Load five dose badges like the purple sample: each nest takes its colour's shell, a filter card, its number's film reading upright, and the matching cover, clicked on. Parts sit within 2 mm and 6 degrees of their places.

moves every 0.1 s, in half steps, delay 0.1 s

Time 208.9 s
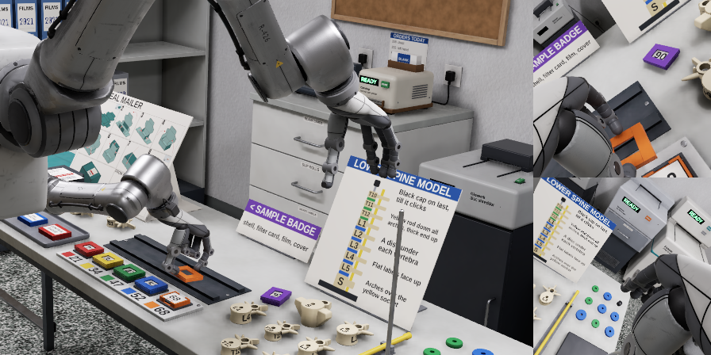C517 R541590577500600500577500564103t509490633i525612635m507613635r489613631e475494499 L469675668495599491426490434024t515478623i518425624m507451568r489454560e374641694

L485512466t501487497
L491512484t501487497
Lt501487497
hold
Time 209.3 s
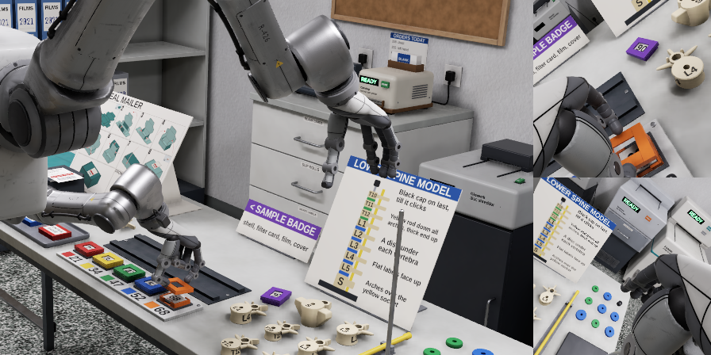C517 R541590577500600500577500564103t509490633i525612635m507613635r489613631e475494499 L465677660494599490426489433024t515478623i518425624m507451568r489454560e374643691

L498500499
hold
L498502499499502502500
L497510501497506501500
L497514501
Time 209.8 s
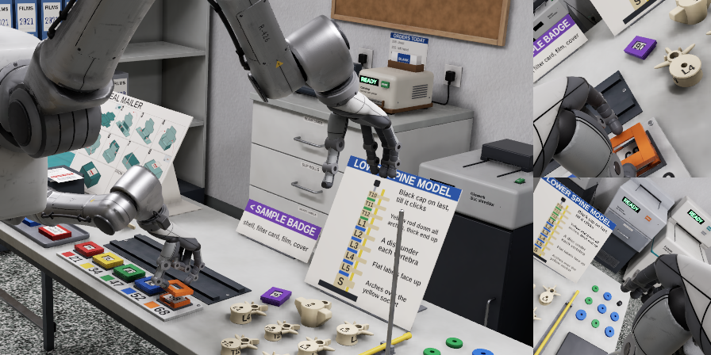C517 R541590577500600500577500564103t509490633i525612635m507613635r489613631e475494499 L465678659493599490426488434024t515478623i518425624m507451568r489454560e374644690

L497514501
L496510500499502497500
L490506503495500496500
L489502502494500493500
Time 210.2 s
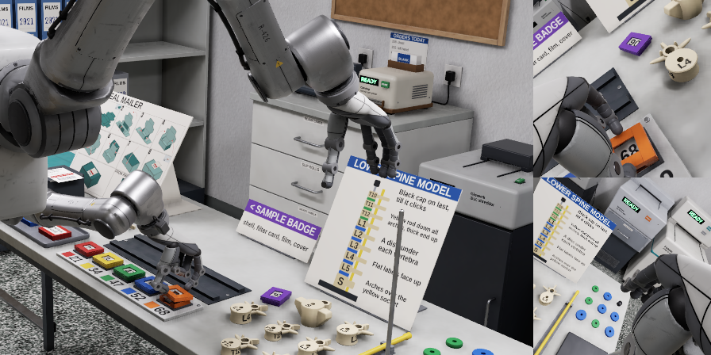C517 R541590577500600500577500564103t509490633i525612635m507613635r489613631e475494499 L465681659493599489424487436024t515478623i518425624m507451568r489454560e372644691

L489502500494500493500
L493502497497500492500
L496504494504500489500
L496506494510500487500
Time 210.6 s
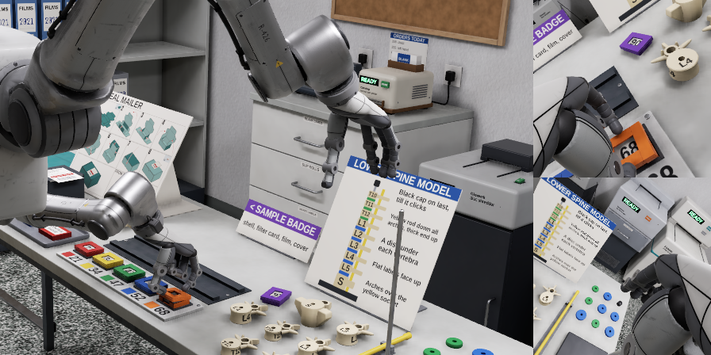C517 R541590577500600500577500564103t509490633i525612635m507613635r489613631e475494499 L464682660498599485424488436024t515478623i517424624m507451568r489454560e368644691

L497508497511500487500
L496508499508500490500
L498504499504500495500
hold
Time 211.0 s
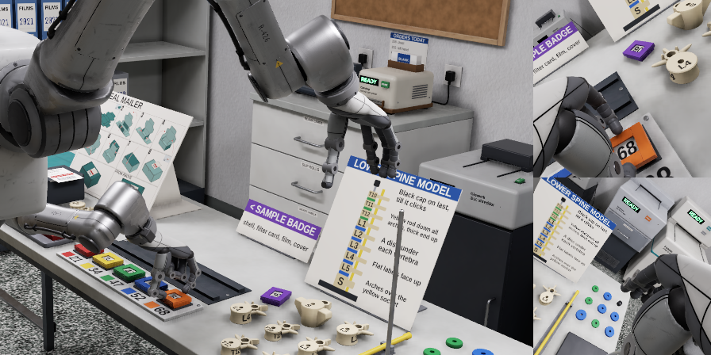C517 R541590577500600500577500564103t509490633i525612635m507613635r489613631e475494499 L464683659506599492424500435024t515478623i517424624m507451568r489454560e364646689

hold
L497506501t501485496i502515495e502496505
L497512501t501485496
L497518501t501485496
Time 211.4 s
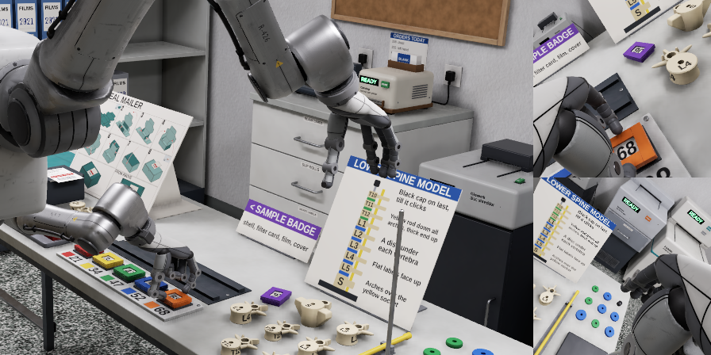C517 R541590577500600500577500564103t509490633i525612635m507613635r489613631e475494499 L464683659507599492424501436024t515478622i517424624m507451568r489454560e364646689

L497524501t502485497
L497526501t501484497
L496526500t501484498
L496528500t501484498
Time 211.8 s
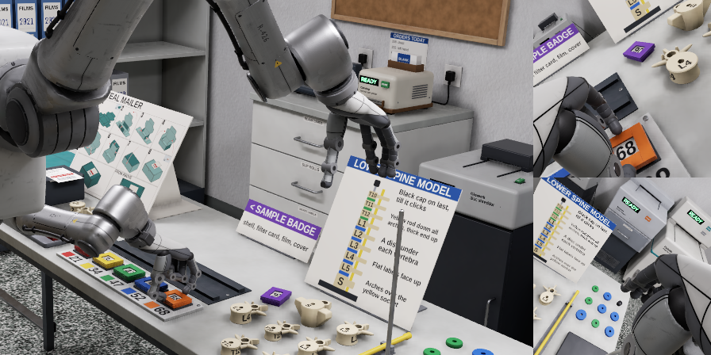C517 R540590576500600500577500564103t509490633i525612635m507613635r489613631e476494499 L465684659508599493424501435025t515480621i517425623m507451568r489454560e364646689

L496526500t501484498
L496516500t501483498
L496506500t501483498
L496498500t501483498
L496490500t501483498
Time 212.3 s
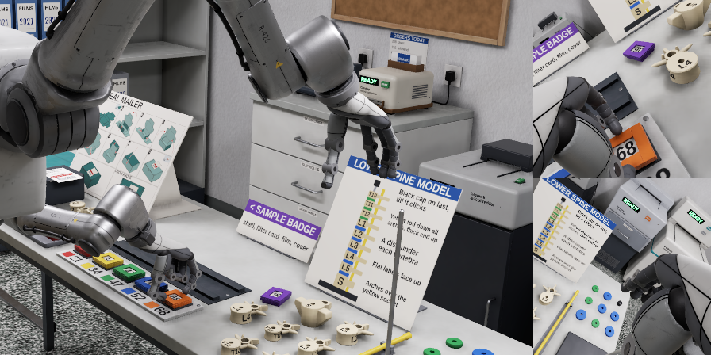C517 R541590577500600500577500564103t509490633i525612635m507613635r489613631e476494499 L465684659507599492424500435025t515480621i517425623m507451568r489454560e364646689

L496486500t501484497
L496482500t501484496i502515494
Lt501485496i503515494e505492508
L498494499t501485496
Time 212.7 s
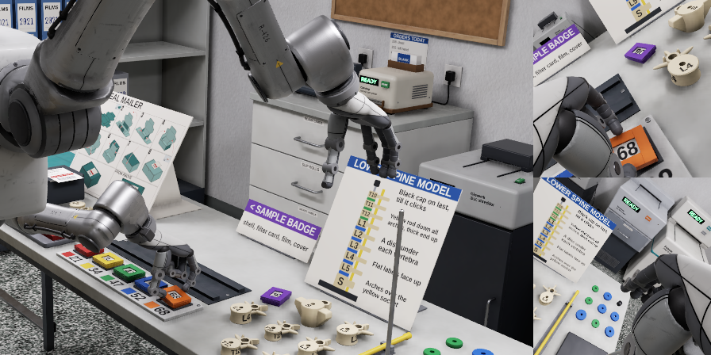C517 R541590577500600500577500564103t509490633i525612635m507613635r489613631e475494499 L464682659507599492424500435024t515479623i517425624m507451568r489454560e365646689

Lt501485496
Lt501485496
Lt501485496
L499502497500494500500t501485497
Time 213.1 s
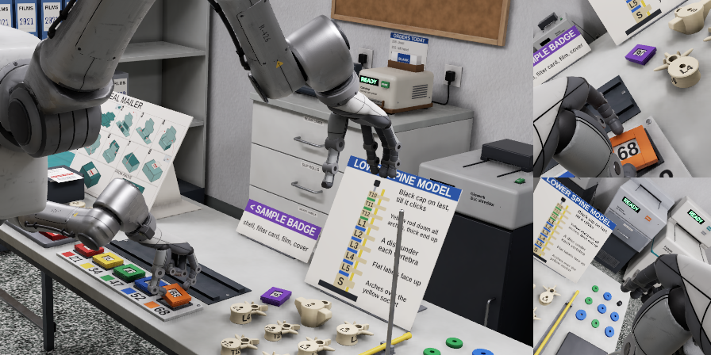C517 R541590577500600500577500564103t509490633i525612635m507613635r489613631e475494499 L464681659507599492424500435024t515479623i518425624m507451568r489454560e365645690

L499506497500488500500t501485497
L499508497t501485497
L498508499t501485496
L495506502t501485496
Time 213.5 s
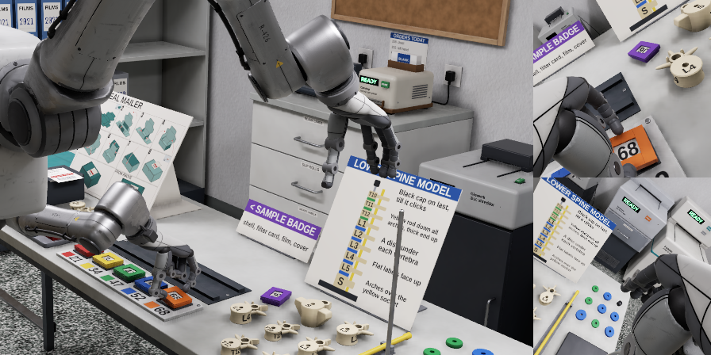C517 R541590577500600500577500564103t509490633i525612635m507613635r489613631e475494499 L465683659507599493427500432024t515479623i518425624m507451568r489454560e366646688

L495506502t501485496
Lt501485496
Lt501485496
Lt501485496
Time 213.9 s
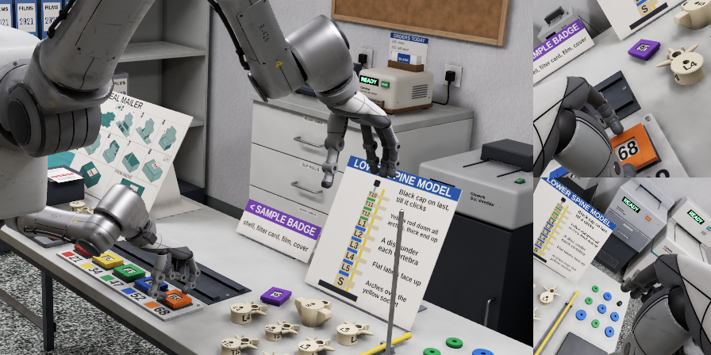C517 R541590577500600500577500564103t509490633i525612635m507613635r489613631e475494499 L464684659507599493427500432024t515479623i518425624m507451568r489454560e365646688

Lt501485496
Lt501489498i501511496
L497500501t500496499i500504499
Lt500501500i500499500
hold
Lt500501500i500498500
Lt500502500i500498500
Lt499504501i499496500
Lt498507505i499492502m500501504r500501503
Lt498509507i499489505m500502507r500501506
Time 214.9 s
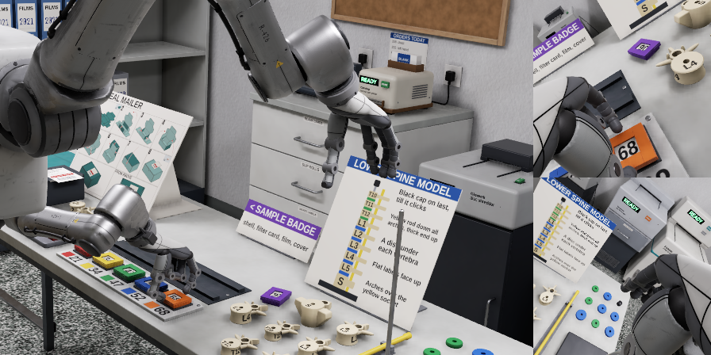C517 R541590577500600500577500564103t509490633i525612635m507613635r489613631e475494499 L464684659507600493427500432030t514482623i518421624m507451568r489454560e365646688

Lt498509509i499489508m500502508r500501506
Lt498507506i499492509m500500507r500501506
Lt498509504i499490506m500500505r500501505
Lt499506501i500493503r500501504
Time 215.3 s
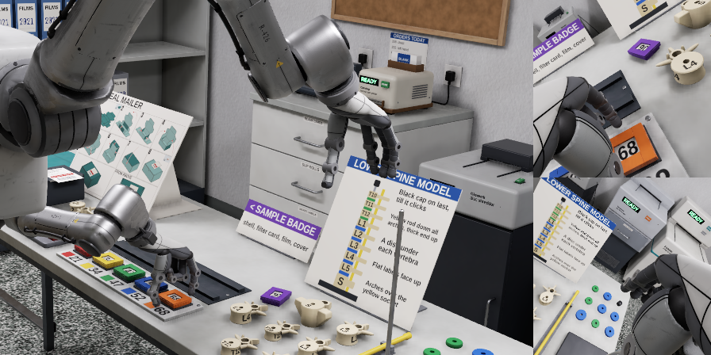C517 R541590577500600500577500564103t509490633i525612635m507613635r489613631e475494499 L464684659507599493427500432047t511493633i516407634m507453577r489456568e365646688

Lt499503500m500500502
Lt500499500
Lt500499500
hold
hold
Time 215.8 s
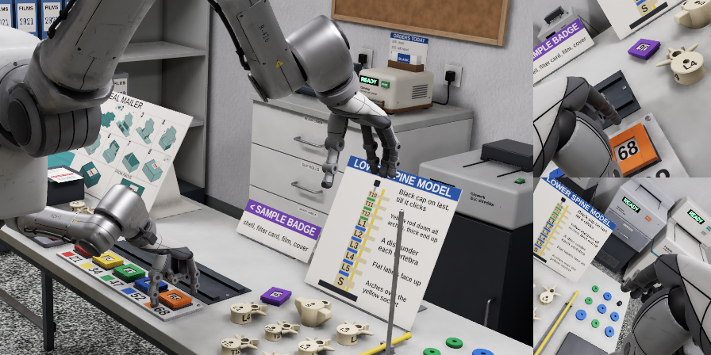C517 R541590577500600500577500564103t509490633i525612635m507613635r489613631e475494499 L464684659507599493427500432053t511497634i516401636m507453580r489456571e365646688

hold
L498496499
L497492501
L495478502
L490462505502500501500
L478440513503500503500e505486521
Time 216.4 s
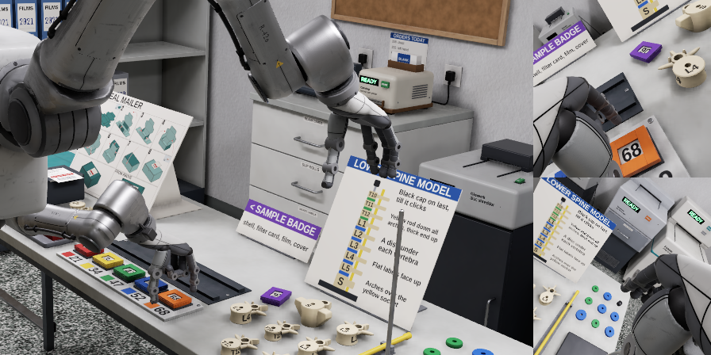C517 R541590577500600500577500564103t509490633i525612635m507613635r489613631e475494499 L464681660507600493427500432053t511497634i516401636m507453580r489456571e365646688

L465422525505502504500e500480532
L453414533507502505500e494476538
L447416537506502507500e491474539
L452424535506502507500e494474536
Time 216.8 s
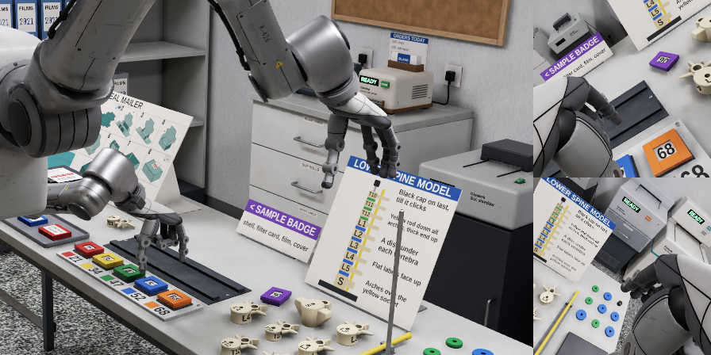C517 R541590577500600500577500564103t509490633i525612635m507613635r489613631e475494499 L456665665504600497426501432053t511497634i516401636m507453580r489456571e364643694

L459436529506502507500e499476530
L469452520
L479468515502500505500
L488484508
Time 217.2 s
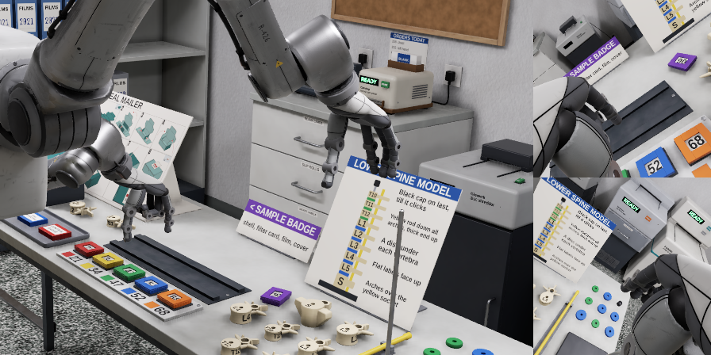C517 R541590577500600500577500564103t509490633i525612635m507613635r489613631e475494499 L448653671501600499426500433053t511497634i516401636m507453580r489456571e363638700

L495494502
hold
hold
hold
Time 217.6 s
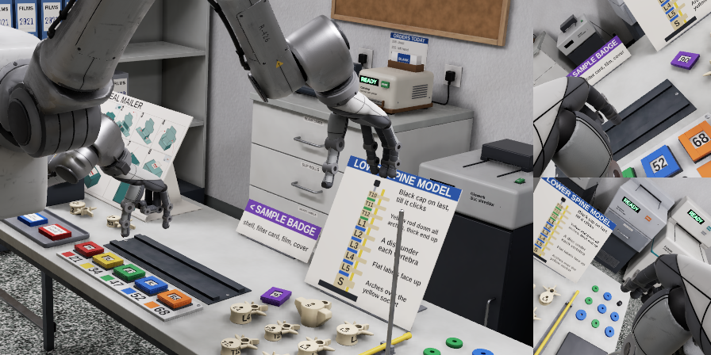C517 R541590577500600500577500564103t509490633i525612635m507613635r489613631e475494499 L448651672500600500426500433053t511497634i516401636m507453580r489456571e363637701

hold
hold
hold
hold
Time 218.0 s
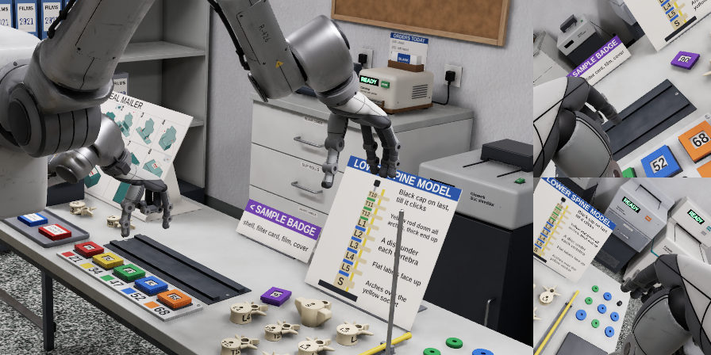C517 R541590577500600500577500564103t509490633i525612635m507613635r489613631e475494499 L448651672499600500426500433053t511497634i516401636m507453580r489456571e363637701

done
